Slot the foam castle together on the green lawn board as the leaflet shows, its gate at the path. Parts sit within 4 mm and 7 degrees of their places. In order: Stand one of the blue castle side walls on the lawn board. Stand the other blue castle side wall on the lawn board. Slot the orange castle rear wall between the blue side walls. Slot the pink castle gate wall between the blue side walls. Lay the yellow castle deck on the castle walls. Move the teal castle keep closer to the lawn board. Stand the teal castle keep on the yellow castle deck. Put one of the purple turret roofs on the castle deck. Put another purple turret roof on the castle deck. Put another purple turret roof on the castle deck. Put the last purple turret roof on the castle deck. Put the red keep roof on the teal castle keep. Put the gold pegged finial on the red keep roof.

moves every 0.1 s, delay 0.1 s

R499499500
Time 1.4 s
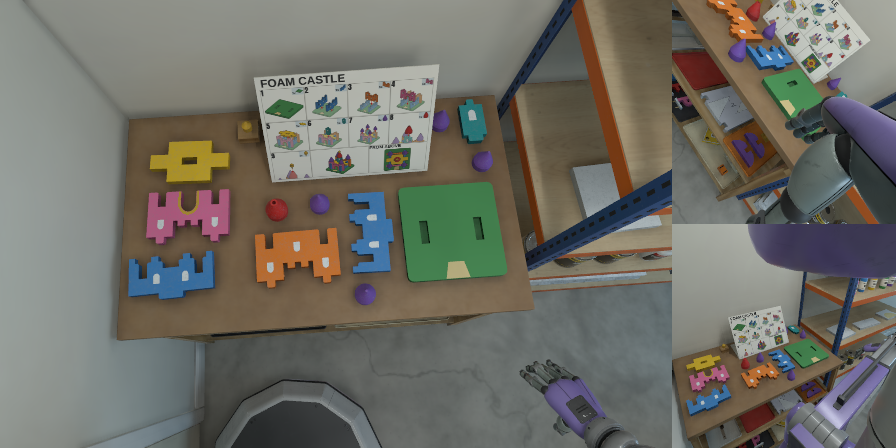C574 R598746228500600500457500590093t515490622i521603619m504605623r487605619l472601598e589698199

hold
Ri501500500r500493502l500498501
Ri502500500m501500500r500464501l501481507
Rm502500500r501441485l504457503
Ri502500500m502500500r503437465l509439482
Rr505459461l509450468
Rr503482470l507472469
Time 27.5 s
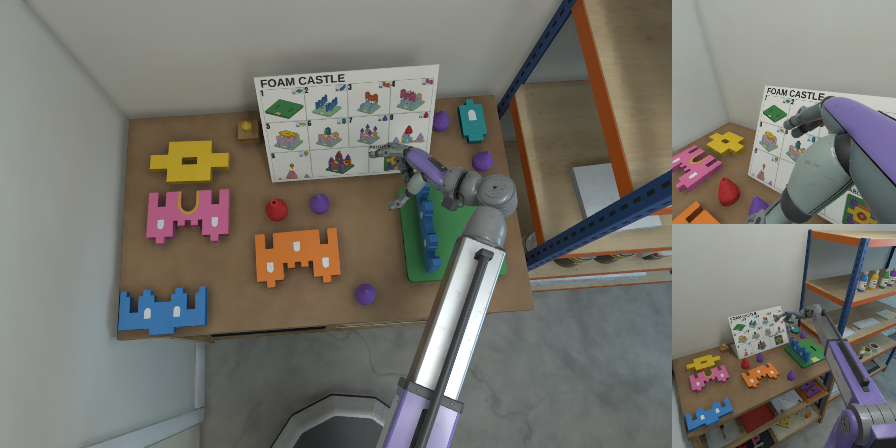C574 R517727336428568488464478591093t515491622i524602619m506604623r492531578l482532570e554702295

R446501485505488493500
R447503485505488493500
R448504484505488493500
R447506483504487494500
R448508482504487494500
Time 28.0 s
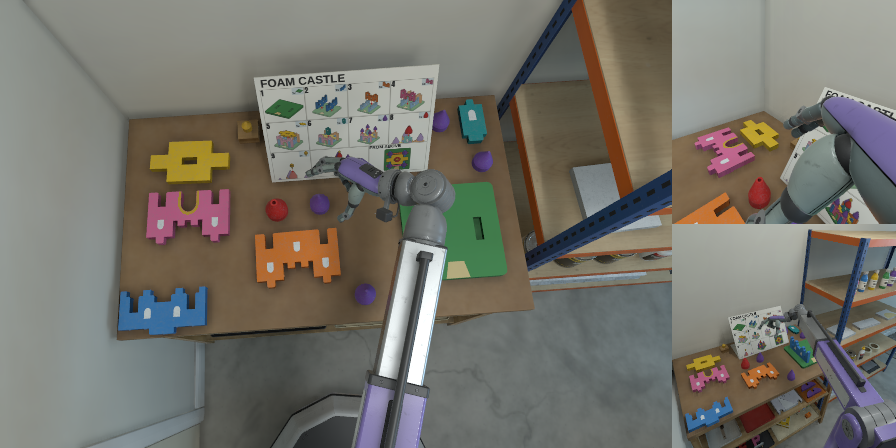C574 R488729328442579479441477578093t515491622i524602619m506604623r492531578l482532570e528700295

R449509481505487494500
R450510481505487494500
R450511480504487494500
R450512479504487495500
R450513478504486495500
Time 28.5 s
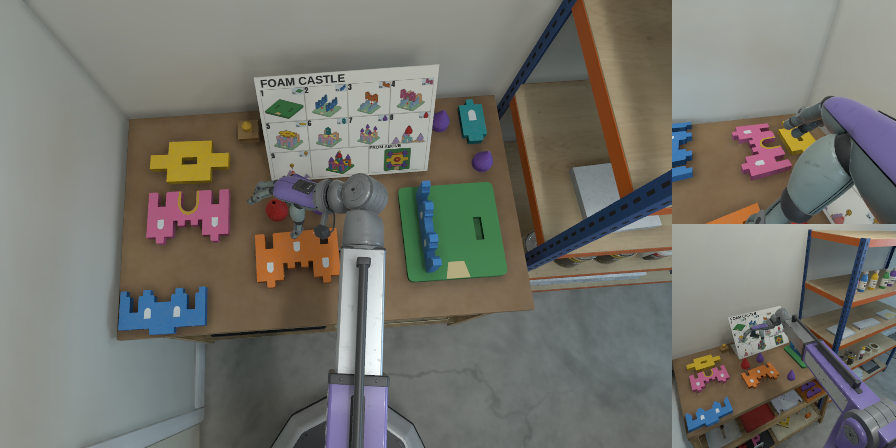C574 R461736318458587474422480559093t515491622i524602619m506604623r492531578l482532570e502701293

R451514478504486495500
R453516477504486495500
R454517476504485495500
R454519476504485495500
R455521476504486495500
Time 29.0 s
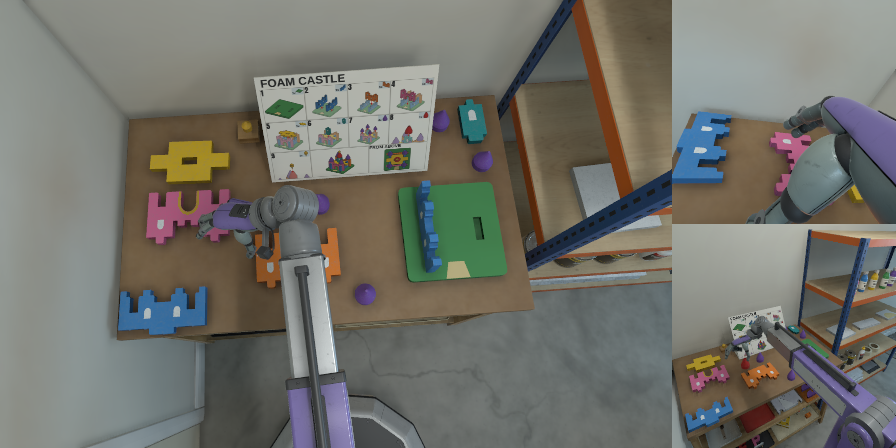C574 R434745306475592471407485533093t515491622i524602619m506604623r492531578l482532570e475705290

R457522476504486495500
R459526476503486495500
R461530477503487496500
R466534480502488496500
R474538484501490496500
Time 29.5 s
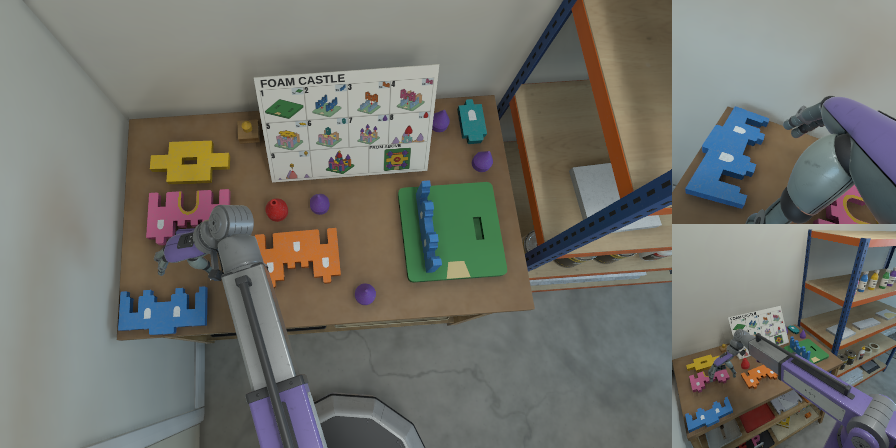C574 R412761294492596472401493508093t515491622i524602619m506604623r492531578l482532570e450716286

R483539489498492496500
R492537495494494496500
R498527499494496497500
R500512500
hold
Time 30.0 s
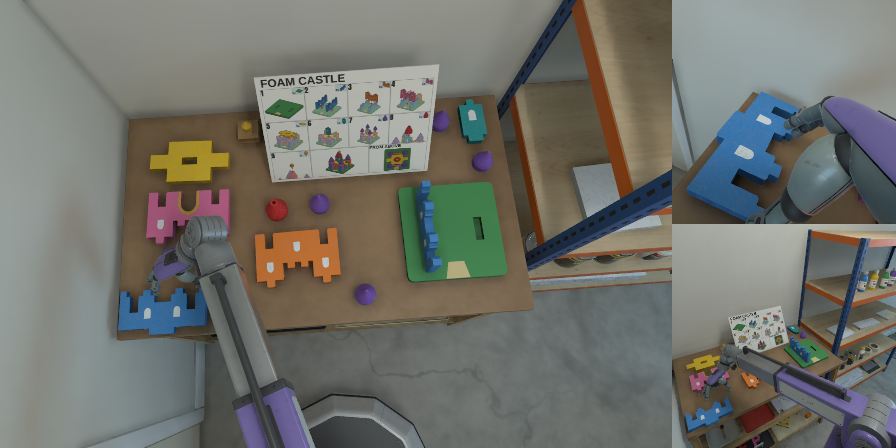C574 R405779290502594466400500495093t515491622i524602619m506604623r492531578l482532570e442729290

R501498499
hold
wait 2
R502499500
hold
hold
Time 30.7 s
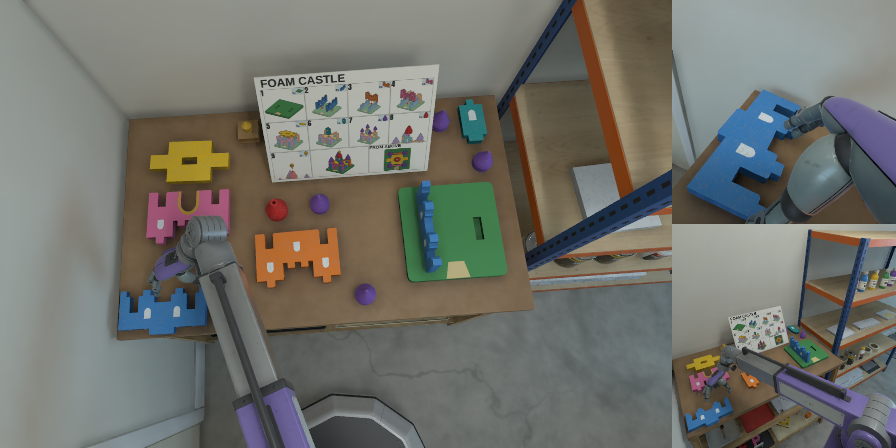C574 R406779290502594466400500495093t515491622i524602619m506604623r492531578l482532570e442729289

hold
R501508499
R501518499
R501521499
R501520500
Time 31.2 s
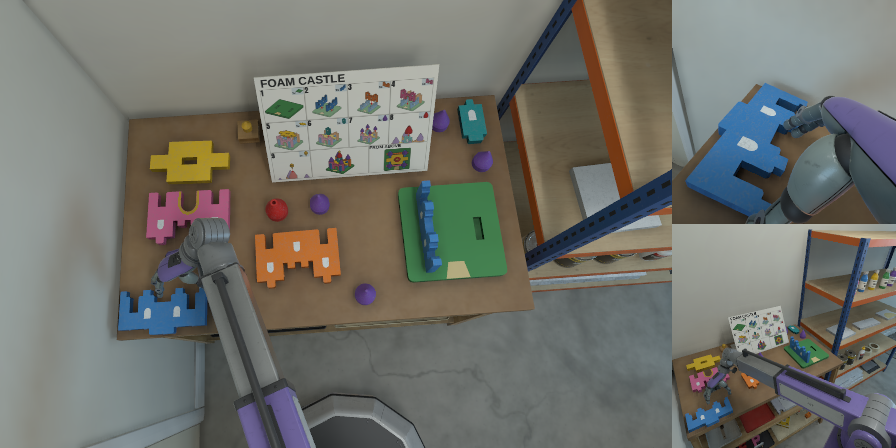C574 R406786290502594466400500495093t515491622i524602619m506604623r492531578l482532570e442735289

R501516500
R502513499
R501508499
R501505500
hold
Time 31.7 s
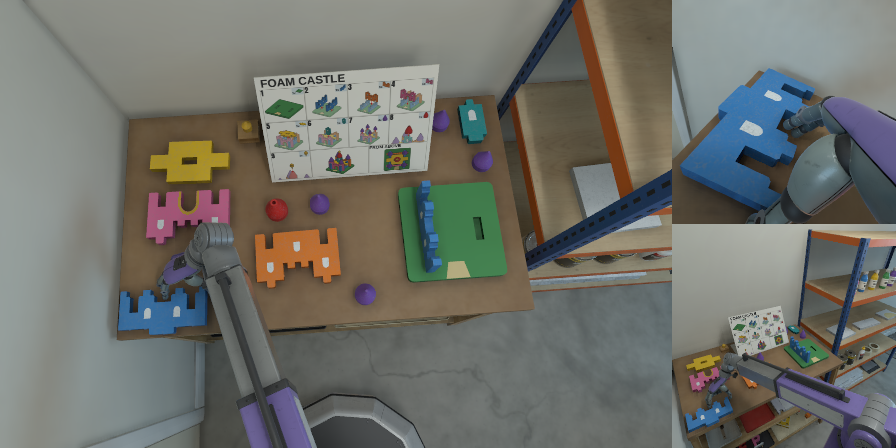C574 R406792290502594466400500495093t515491622i524602619m506604623r492531578l482532570e442741290

R501500499
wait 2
Rt500501500
R501499500t500505500i500497502m500496500
Rt500508500i500493503m500493500
Rt500511500i500491503m500490500
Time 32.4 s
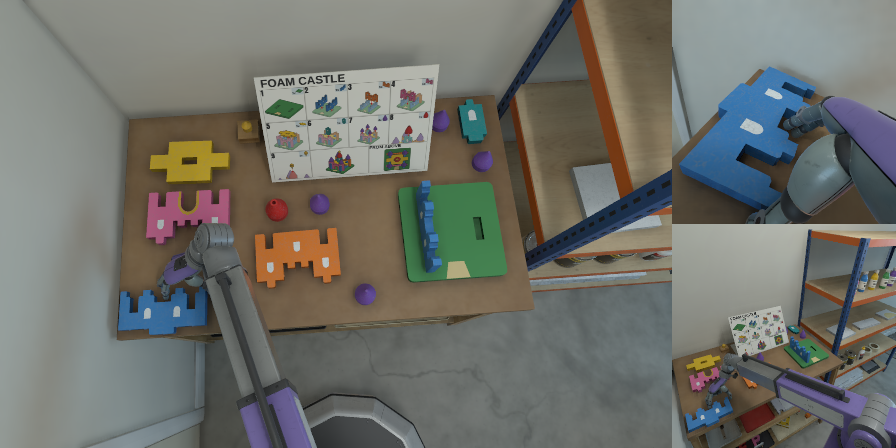C574 R406793290502594466400500495093t515494622i524601620m506602623r492531578l482532570e442741290

Rt500511500i500492502m500490500
Rt500506500i500501500m500490500
Rt500498500i500501500m500489500
Rt501503501i500497501m500501500
Rt501507501i500493502m500502500r500499497l501500498
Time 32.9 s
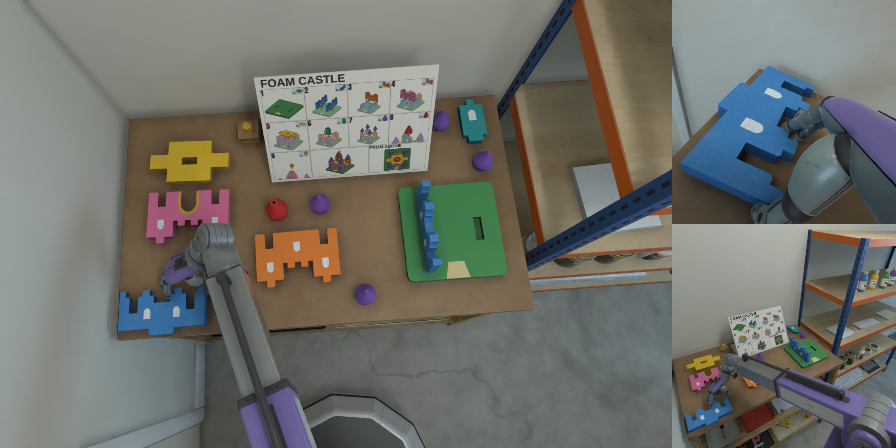C574 R406793290502594466400500495078t515499622i524598621m506587623r492531578l482532570e442741290

Rt501515500i500493501m500500499r500499496l501499496
Rt501515500i499494501l502499496
Rt501515500i499492502m500496500r500499496l502499496
Rt501512500i499490502r500499496l502500496
Ri499489502m500497500r500499496l501499496
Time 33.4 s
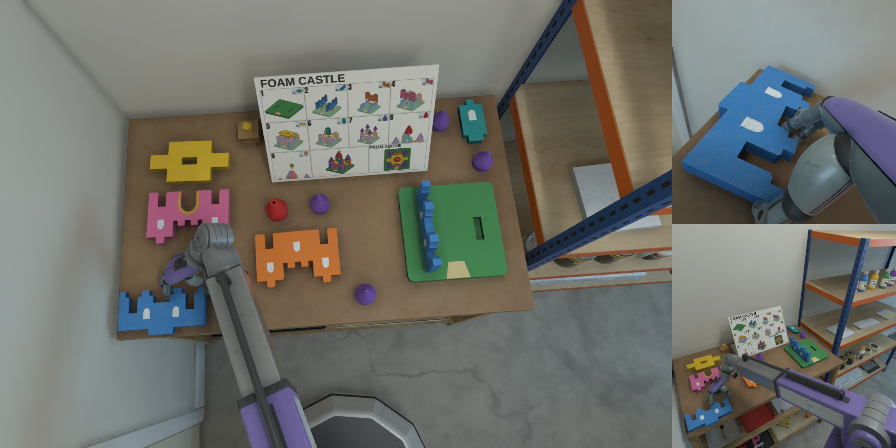C574 R406793290502594466400500495075t515503622i524598621m506588623r492530574l483531565e442741290

Rr500499496l501499496
R501497499r500499496l500499496
R501488499
R501477499t501513500i499491502m500499500r500499496l500500498
R501466499503501502500r500499496l500501498
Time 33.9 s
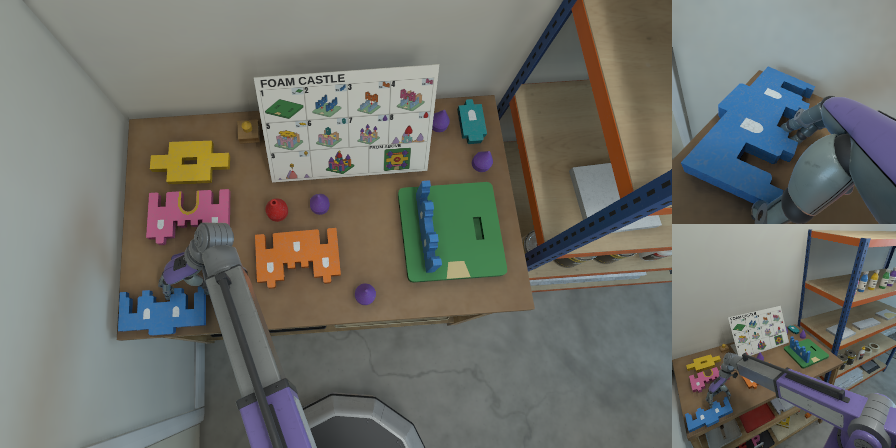C574 R406789290502594466400500496075t515502622i524596621m506587623r492529569l484530559e442737289

R502458499507502502500
R506452500509502501500r500500496
R510448501510503500500
R518450504511506498500
R526454507512509496500
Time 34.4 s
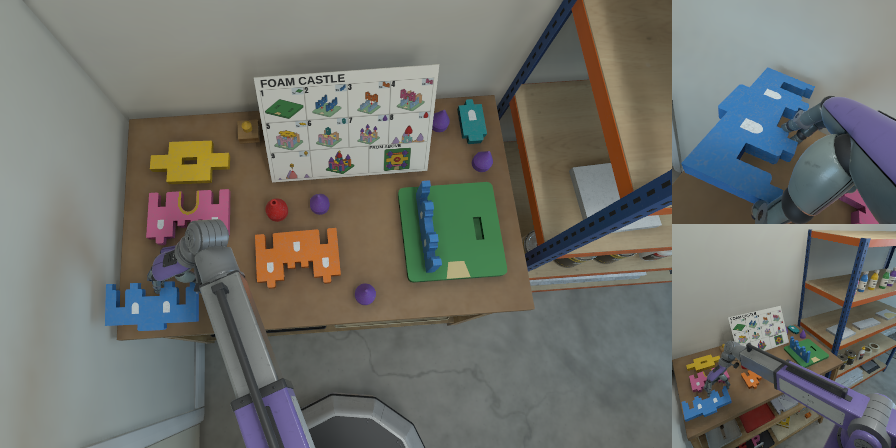C574 R409765291500598480400500500075t515502622i524597621m506587623r492528565l483531557e448713280

R534461509512512495500
R539467511511513494500
R542474512511514494500
R544479513511515494500
R545482512510515494500
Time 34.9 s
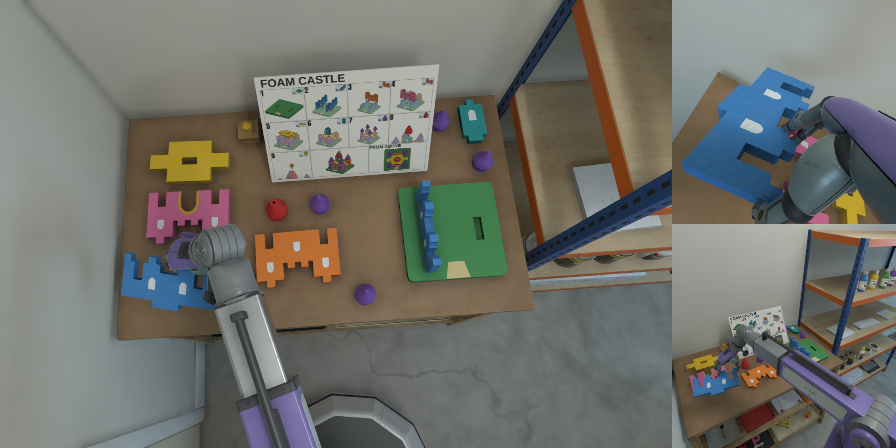C574 R428747298507600501403507525075t515502622i524597621m506587623r492528565l483531557e462696269

R548484513510515493500
R549487513510516493500
R550489512509516493500
R551491512509516493500
R552492512509515493500
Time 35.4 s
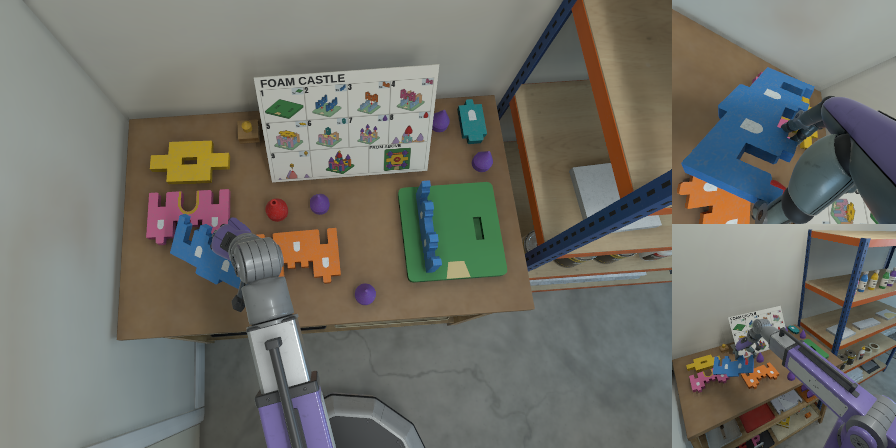C574 R455739305521597514416511553075t515502622i524597621m506587623r492528565l483531557e477691261

R553493511509515493500
R553494510509515493500
R554495509508515493500
R554496509508515493500
R554496509508515493500
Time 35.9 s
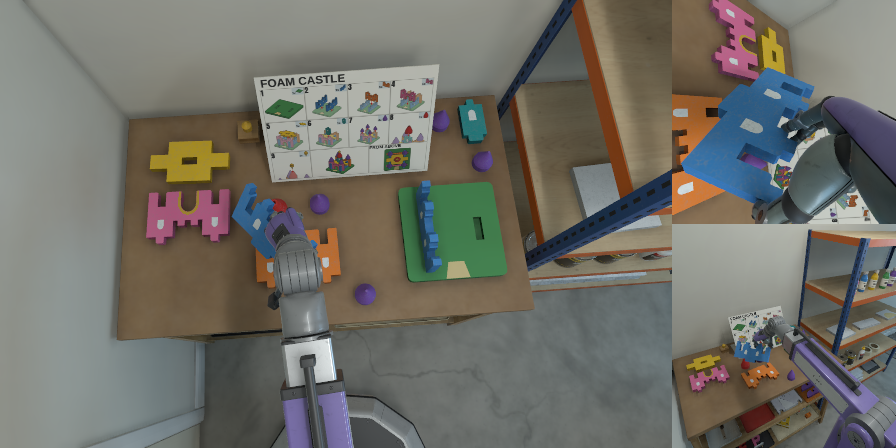C574 R484736310537591520436509576075t515502622i524597621m506587623r492528565l483531557e490690256

R554497508507514492500
R554499507507513492500
R554500506507513492500
R554500505507513492500
R555500504507512492500
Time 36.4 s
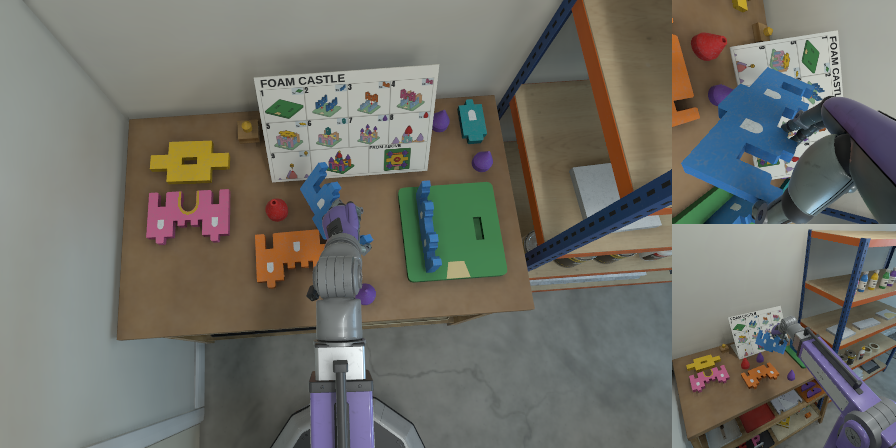C574 R514734314553582520458505591075t515502622i524597621m506587623r492528565l483531557e503694255

R554501503506511492500
R554502503506511492500
R554503503506511491500
R555504502505510491500
R554506500505509491500
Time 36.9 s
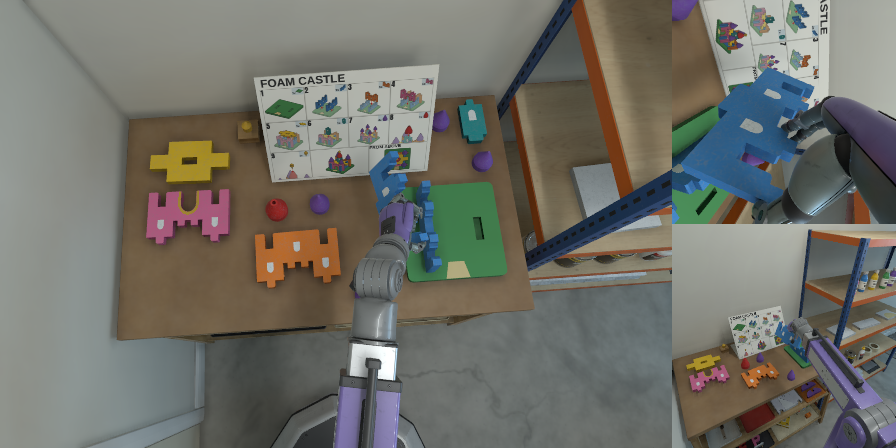C574 R544735315568571516478499598075t515502622i524597621m506587623r492528565l483531557e517699256

R554507499505509491500
R554509499504508490500
R554511499504507490500
R553516498503506491500
R550520497502504491500
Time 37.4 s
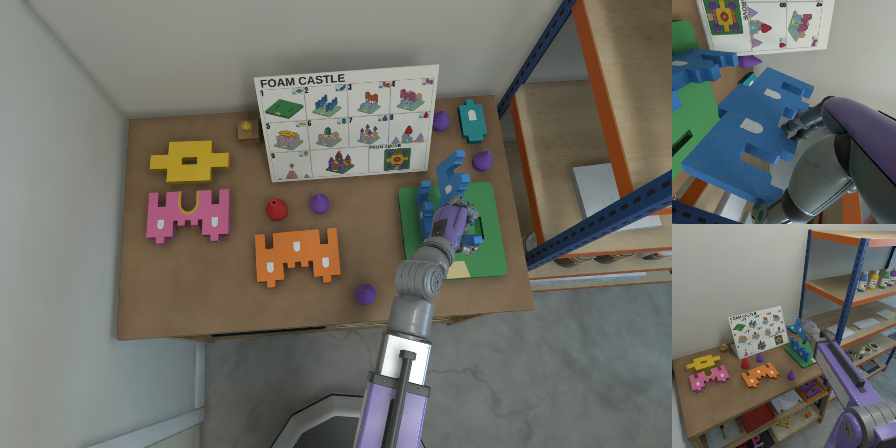C574 R574739314581558510492494599075t515502622i524597621m506587623r492528565l483531557e533709257

R543527497500503492500
R534533497498502494500
R522537498497501496500
R511536498497500499500
R503530499497499500500
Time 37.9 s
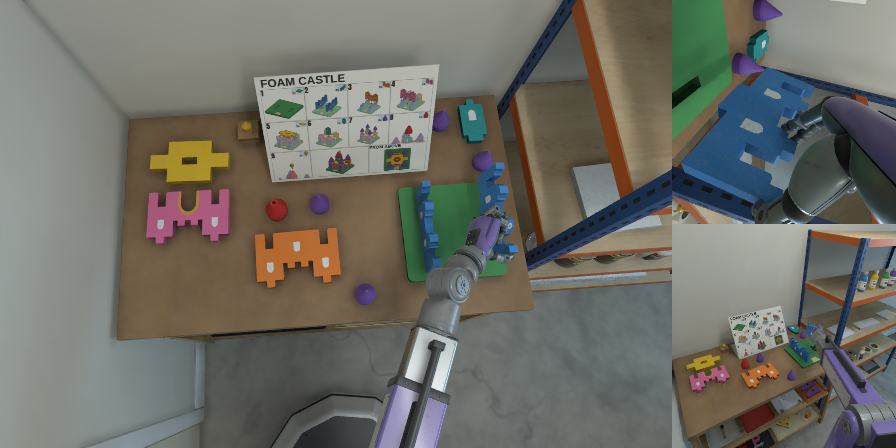C574 R592755313587549506495496600075t515502622i524597621m506587623r492528565l483531557e543725259

R501524499
R500513500
hold
hold
hold
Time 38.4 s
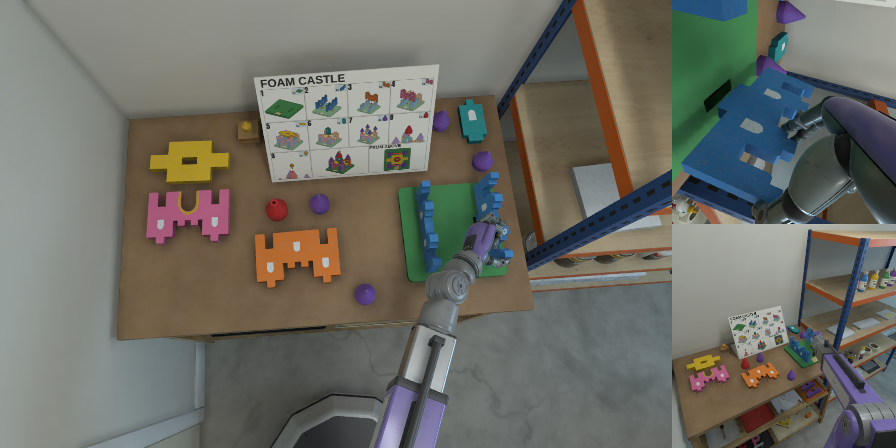C574 R593763312587550506494499600075t515502622i524597621m506587623r492528565l483531557e544731259

hold
hold
R499500499
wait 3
R499504500
R499509500500500501500
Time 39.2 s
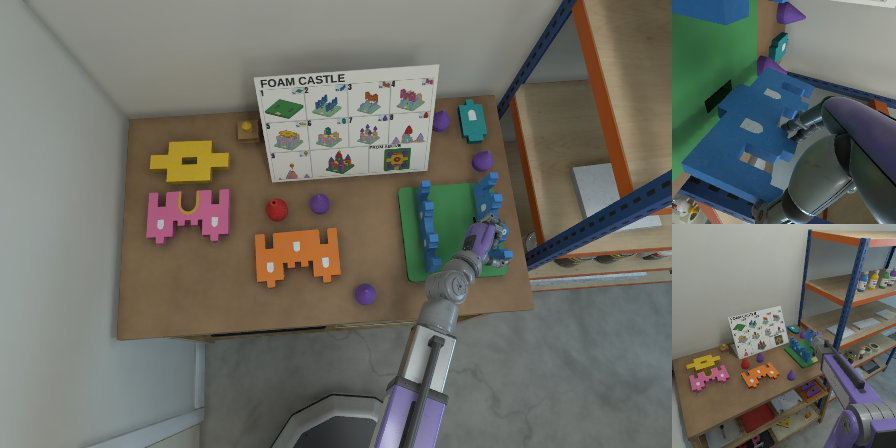C574 R593764312587550506494499600075t515502622i524597621m506587623r492528565l483531557e543731259

R499509500
R500507500
R501504500500500499500
R501501500500500498500
R498502499500500495500
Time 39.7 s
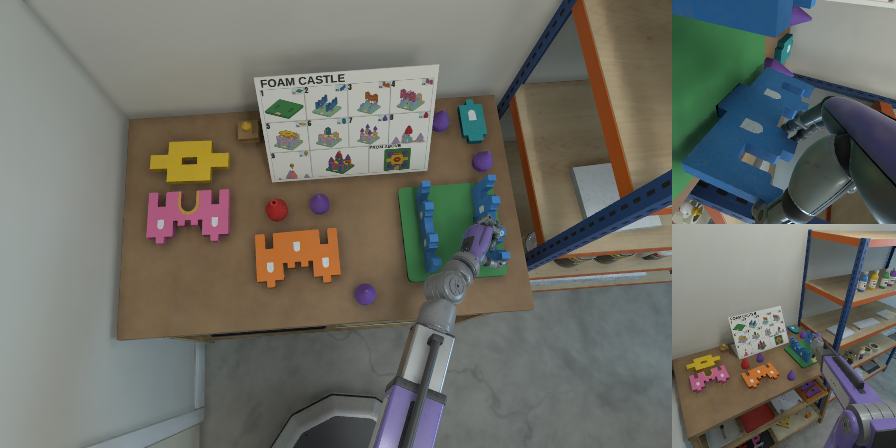C574 R593768313587549506494499600075t515502622i524597621m506587623r492528565l483531557e544734259

R495504499500500493500
R492505499501501492500
R492506499501500492500
R493505499500500493500
R494505499500500495500
